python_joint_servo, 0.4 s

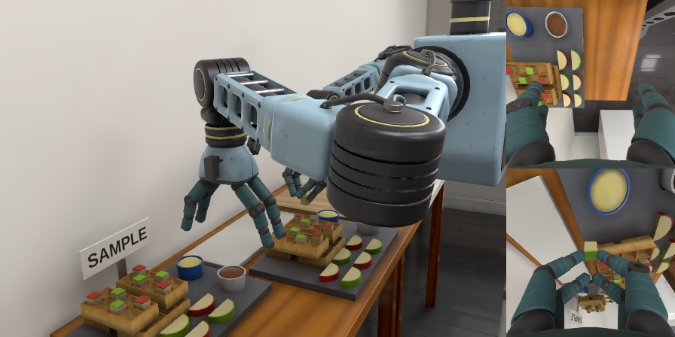R joints 90 39 -104 118 -97 56 88, 399 -20 963, 7 36 -93, -99 16 -1, 14, tips 19 -14 130, 19 15 131, -19 9 128, -19 -8 128. L joints 109 110 -101 138 -89 100 -146, 288 384 1050, 0 0 -100, -100 -9 0, 112, tips 19 73 127, 19 -72 127, -19 -72 127, -19 73 128. Torso joints 757. Base. Camera -127 889 1331, 57 -78 -28, -81 -58 -4
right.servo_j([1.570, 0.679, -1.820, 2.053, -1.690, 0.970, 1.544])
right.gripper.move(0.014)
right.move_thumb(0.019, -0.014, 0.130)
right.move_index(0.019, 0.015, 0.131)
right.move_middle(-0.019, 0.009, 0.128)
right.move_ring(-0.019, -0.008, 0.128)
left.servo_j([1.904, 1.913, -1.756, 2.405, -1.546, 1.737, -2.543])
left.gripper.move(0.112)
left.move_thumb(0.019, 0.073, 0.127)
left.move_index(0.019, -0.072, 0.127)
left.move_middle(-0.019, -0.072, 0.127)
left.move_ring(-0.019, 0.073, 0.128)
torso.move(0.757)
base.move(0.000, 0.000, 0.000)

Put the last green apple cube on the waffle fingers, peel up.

right.servo_j([1.548, 0.534, -1.825, 2.124, -1.721, 0.971, 1.543])
right.gripper.move(0.000)
right.move_thumb(0.019, -0.010, 0.129)
right.move_index(0.019, 0.007, 0.128)
right.move_middle(-0.019, 0.010, 0.129)
left.servo_j([1.900, 1.914, -1.762, 2.406, -1.553, 1.729, -2.544])
left.move_thumb(0.019, 0.072, 0.128)
left.move_index(0.019, -0.072, 0.128)
left.move_middle(-0.019, -0.072, 0.128)
left.move_ring(-0.019, 0.073, 0.127)
torso.move(0.760)
